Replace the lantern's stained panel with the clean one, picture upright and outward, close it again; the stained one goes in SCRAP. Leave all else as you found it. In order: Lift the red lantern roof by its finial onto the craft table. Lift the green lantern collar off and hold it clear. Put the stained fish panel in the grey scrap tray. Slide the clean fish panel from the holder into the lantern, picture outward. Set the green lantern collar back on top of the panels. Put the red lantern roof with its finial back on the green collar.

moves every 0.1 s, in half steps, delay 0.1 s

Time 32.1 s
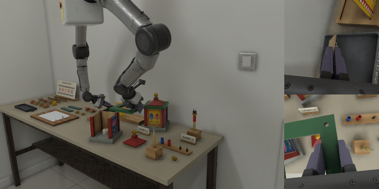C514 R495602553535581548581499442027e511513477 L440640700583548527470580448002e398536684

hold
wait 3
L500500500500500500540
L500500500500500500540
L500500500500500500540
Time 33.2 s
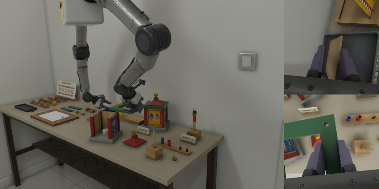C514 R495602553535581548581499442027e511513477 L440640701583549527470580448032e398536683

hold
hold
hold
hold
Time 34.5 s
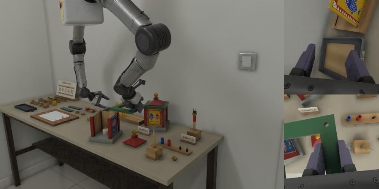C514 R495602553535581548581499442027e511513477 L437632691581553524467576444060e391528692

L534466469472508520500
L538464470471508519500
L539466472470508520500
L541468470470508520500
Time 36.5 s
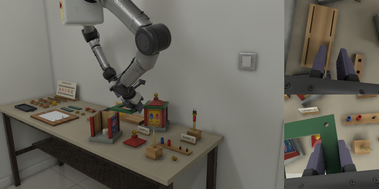C514 R495602553535581548581499442027e511513477 L465615672544581461434500425024e410508716

L496558496
L499556501
L500548503
L497538500
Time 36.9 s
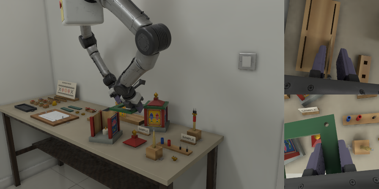C514 R495602553535581548581499442027e511513477 L464627672544581461434500425024e406518707

L500520500
L500506500
hold
L500500500499500501476
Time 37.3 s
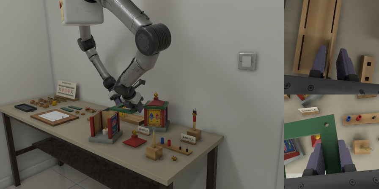C514 R495602553535581548581499442027e511513477 L464631671544581461434500425024e405523703

hold
L501500501500500500500
hold
hold
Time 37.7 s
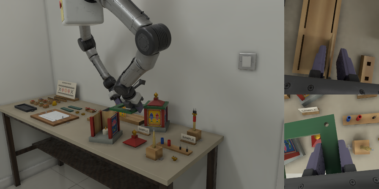C514 R495602553535581548581499442027e511513477 L464631671544581461434500425022e405523703

hold
hold
hold
hold
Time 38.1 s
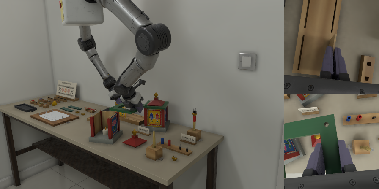C514 R495602553535581548581499442027e511513477 L464631671544581461434500425002e405523703

hold
L500484500
L500468500
L500458503
L501456499
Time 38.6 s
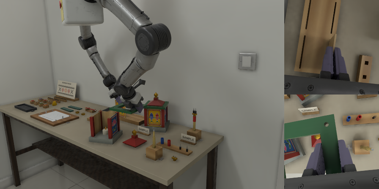C514 R495602553535581548581499442027e511513477 L464626671544581461434500425002e406520706

L500446489500498500500
L497434479500496500500
L492424459500492500500
L488424437500486500500e524456529
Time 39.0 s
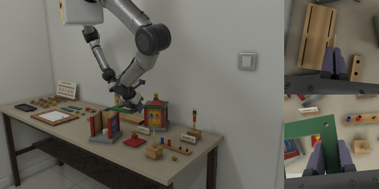C514 R495602553535581548581499442027e511513477 L464614668545581463436500423002e411509715

L482434419500484500500e511480512
L476442410499484501500e506500500
L479450404499486499500e506520489
L480456399500486500500
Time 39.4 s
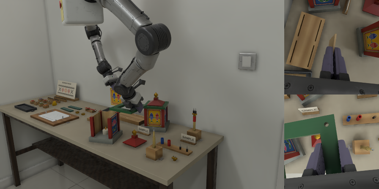C514 R495603553535581548581499442027e511513477 L460599651549581468446500416002e415503719

R499498499 L478462397500486500500
L480466399500486500500
L478472397500486500500
L478474395500486500500
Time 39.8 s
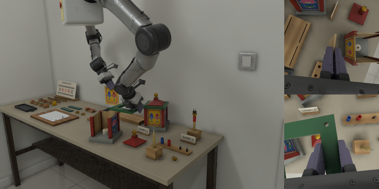C514 R495602553535581548581499442027e511513477 L455591629552581474455500411002e416513713

L477478393499488499500
L478480395499490499500
L477484393500490500500
L477488393500490500500
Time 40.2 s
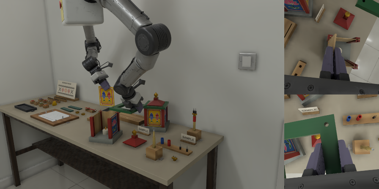C514 R495602553535581548581499442027e511513477 L450587606555581478463500407002e416529698

L478492397500492500500
L481498409500494500500
L484506430500496500500
L488516451
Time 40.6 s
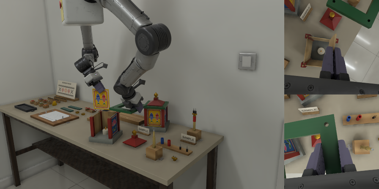C514 R495602553535581548581499442027e511513477 L445585585556581481468500405002e414542677

L494528476e507510475
L499534493
L501524501
hold
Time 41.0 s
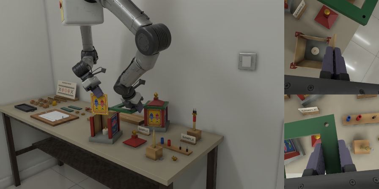C514 R495602553535581548581499442027e511513477 L444591580556581482468500405002e415545670

hold
hold
L500504500
L500508500
L500512500
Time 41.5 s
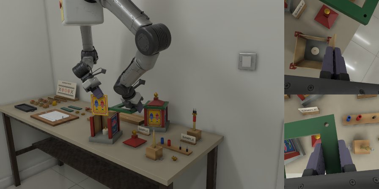C514 R495602553535581548581499442027e511513477 L444592580556581482468500405002e415545670

L500514500
L500514500
L500512500
L500512500
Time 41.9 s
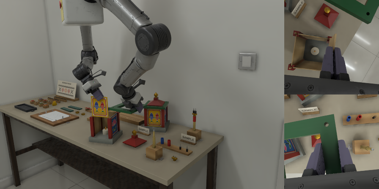C514 R495602553535581548581499442027e511513477 L444595580556581482468500405002e415545670

L500510500
hold
hold
hold
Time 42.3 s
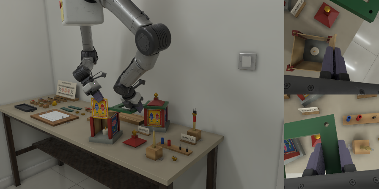C514 R495602553535581548581499442027e511513477 L444597580556581482468500405002e415545669

L500524500
L500548500
L500562500
L500564500
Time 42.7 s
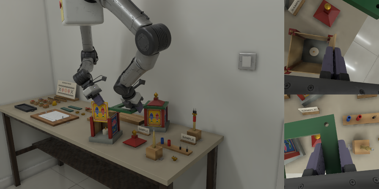C514 R495602553535581548581499442027e511513477 L444603580556581482468500405002e415545668

L499568501
L497568500
L497560500
L500550500
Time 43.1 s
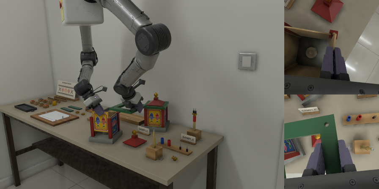C514 R495602553535581548581499442027e511513477 L444618580556581482468500405002e415547664

L501536501
L500524500500498500522
R500500500 L500512500
hold
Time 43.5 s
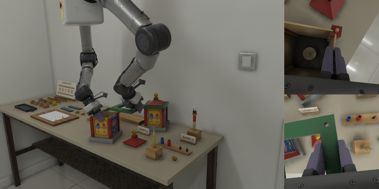C514 R495602553535581548581499442027e511513477 L444625580556581482469500405002e415548660

hold
hold
hold
hold
